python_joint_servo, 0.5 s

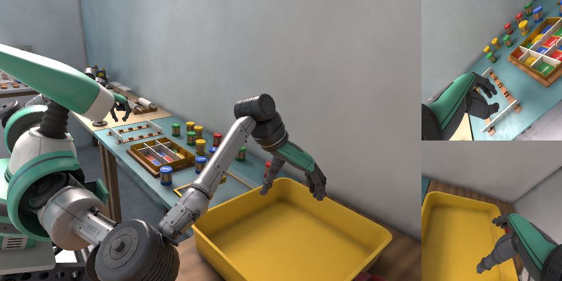R joints 142 80 -87 98 -107 95 -139, 550 -471 189, 0 0 -100, 87 -50 0, 96, tips 15 -12 123, 21 106 124, 4 106 125, -13 107 122, -28 104 102. L joints 129 108 -78 126 94 -80 13, 439 408 110, 1 0 -100, -99 10 -1, 18, tips 15 -30 124, 24 -63 125, 7 -63 125, -10 -41 66, -21 -39 60. Torso joints 78. Base. Camera 81 -819 541, 53 75 -39, 83 -56 4
right.servo_j([2.483, 1.399, -1.520, 1.708, -1.869, 1.662, -2.419])
right.gripper.move(0.096)
right.move_thumb(0.015, -0.012, 0.123)
right.move_index(0.021, 0.106, 0.124)
right.move_middle(0.004, 0.106, 0.125)
right.move_ring(-0.013, 0.107, 0.122)
right.move_little(-0.028, 0.104, 0.102)
left.servo_j([2.254, 1.892, -1.356, 2.202, 1.646, -1.390, 0.226])
left.gripper.move(0.018)
left.move_thumb(0.015, -0.030, 0.124)
left.move_index(0.024, -0.063, 0.125)
left.move_middle(0.007, -0.063, 0.125)
left.move_ring(-0.010, -0.041, 0.066)
left.move_little(-0.021, -0.039, 0.060)
torso.move(0.078)
base.move(0.000, 0.000, 0.000)

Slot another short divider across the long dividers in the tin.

left.servo_j([2.243, 2.017, -1.430, 2.236, 1.534, -1.347, 0.290])
